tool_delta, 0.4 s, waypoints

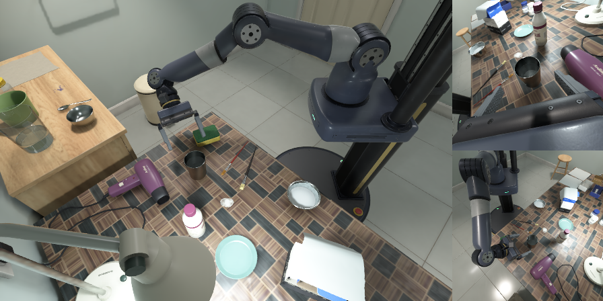R -156 608 536, 38 57 -73, -89 0 -46, 110. Camera 1470, -3 78 62, 100 4 0

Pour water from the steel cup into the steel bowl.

R495502555500500500491
